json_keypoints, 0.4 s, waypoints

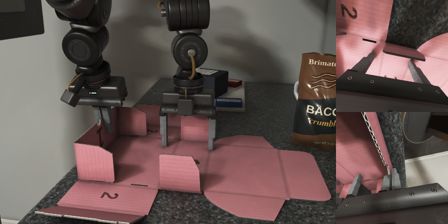R 399 16 52, -3 33 -95, -99 -15 -2, 3. L 573 74 17, 1 0 -100, 99 15 1, 94. Base. Camera 787 -645 333, -33 89 -31, 94 34 0
{"right": {"points": [402.6, -22.9, 165.2, 410.3, 17.9, 52.1, 388.0, 14.4, 51.6]}, "left": {"points": [572.0, 74.3, 136.5, 629.8, 82.8, 17.1, 516.9, 65.5, 15.9]}, "base": [0.0, 0.0, 0.000]}

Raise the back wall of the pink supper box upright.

{"right": {"points": [403.4, -23.1, 155.2, 407.6, 16.9, 41.7, 387.6, 13.9, 41.7]}, "left": {"points": [568.2, 108.4, 158.2, 628.1, 117.2, 39.9, 515.4, 99.8, 36.5]}}
